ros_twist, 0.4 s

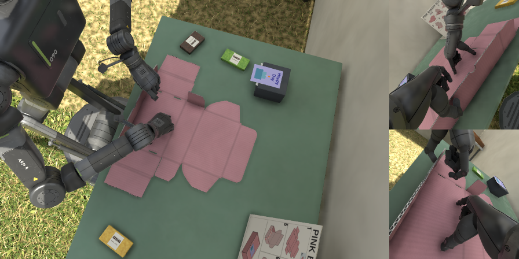R 338 -35 12, 0 -1 -100, 30 95 -1, 74, tips 14 -12 123, 16 109 122, 6 44 75, -10 40 66, -21 39 60. L 259 73 59, 10 -4 -99, -87 48 -11, 28, tips 15 -17 106, 16 -77 108, 6 -44 74, -10 -40 66, -21 -39 60. Base. Camera 544 -383 1153, -7 32 -94, 96 29 3

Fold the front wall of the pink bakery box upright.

right_twist: {linear: {x: 0.000, y: 0.000, z: 0.000}, angular: {x: 0.00, y: 0.00, z: 0.00}}
right_gripper: {position: 0.058}
right_thumb: {thumb_x: 0.004, thumb_y: 0.001, thumb_z: 0.002}
right_index: {index_x: -0.002, index_y: -0.007, index_z: 0.002}
right_middle: {middle_x: 0.000, middle_y: 0.000, middle_z: 0.000}
right_ring: {ring_x: 0.000, ring_y: 0.000, ring_z: 0.000}
right_little: {little_x: 0.000, little_y: 0.000, little_z: 0.000}
left_twist: {linear: {x: 0.081, y: -0.003, z: -0.033}, angular: {x: 0.00, y: 0.05, z: 0.07}}
left_gripper: {position: 0.027}
left_thumb: {thumb_x: 0.001, thumb_y: 0.002, thumb_z: 0.000}
left_index: {index_x: 0.000, index_y: 0.000, index_z: 0.000}
left_middle: {middle_x: 0.000, middle_y: 0.000, middle_z: 0.000}
left_ring: {ring_x: 0.000, ring_y: 0.000, ring_z: 0.000}
left_little: {little_x: 0.000, little_y: 0.000, little_z: 0.000}
cmd_vel: {linear: {x: 0.000, y: 0.000}, angular: {z: 0.000}}
